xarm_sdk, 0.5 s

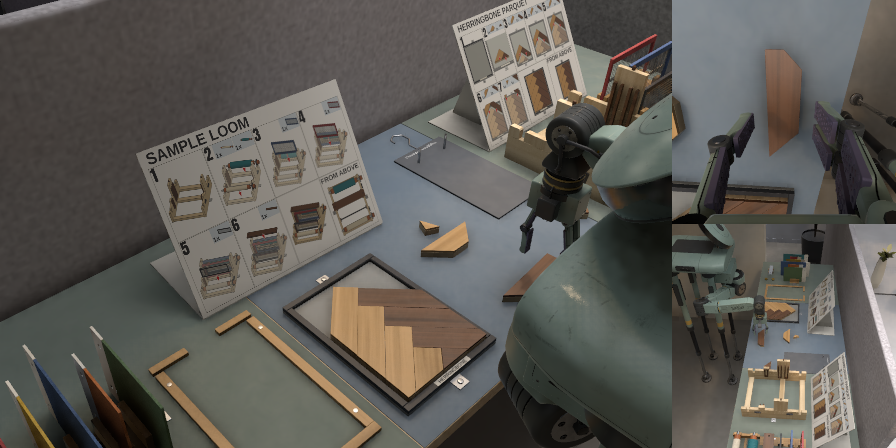R 438 -332 896, 0 1 -100, -100 -8 0, 63. Base. Camera 16 565 1677, 58 -54 -62, -68 -73 0
arm.set_servo_cartesian([437.9, -332.2, 896.0, 179.8, 0.3, -85.2])
arm.set_gripper_position(443)
base.move(0.0, 0.0, 0.0)

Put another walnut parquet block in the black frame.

arm.set_servo_cartesian([438.4, -333.1, 881.9, 179.7, 0.2, -85.2])
